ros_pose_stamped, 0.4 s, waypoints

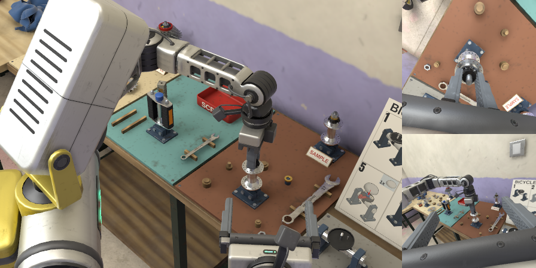R 373 -93 391, 25 97 -8, 97 -24 3, 110. L 451 281 128, 0 0 -100, 49 87 0, 23. Base. Camera 188 -624 1035, 11 74 -66, 99 -16 -1
right_pose: {position: {x: 0.3726, y: -0.0926, z: 0.3912}, orientation: {x: -0.574, y: -0.460, z: -0.541, w: 0.408}}
right_gripper: {position: 0.1100}
left_pose: {position: {x: 0.4505, y: 0.2807, z: 0.1279}, orientation: {x: 0.256, y: 0.967, z: 0.001, w: 0.001}}
left_gripper: {position: 0.0227}
base: {forward: 0.0000, left: 0.0000, turn_left: 0.000}

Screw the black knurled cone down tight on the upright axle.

left_pose: {position: {x: 0.4506, y: 0.2807, z: 0.1281}, orientation: {x: -0.122, y: 0.993, z: 0.001, w: 0.000}}
left_gripper: {position: 0.0377}
base: {forward: -0.0005, left: 0.0000, turn_left: 0.000}
